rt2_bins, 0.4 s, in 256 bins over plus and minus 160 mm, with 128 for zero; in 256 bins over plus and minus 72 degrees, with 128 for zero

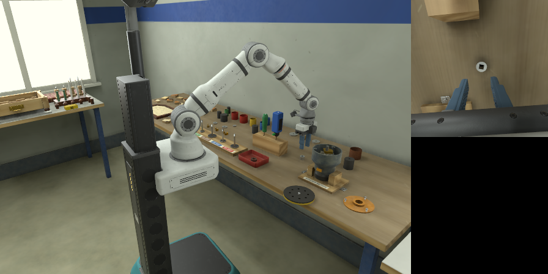R 639 -146 844, 0 -1 -100, 99 15 0, 37. Base. Camera -443 -1104 1484, 44 81 -39, 87 -49 -4

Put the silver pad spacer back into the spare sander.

0 130 133 109 128 128 128 169 128 128 128
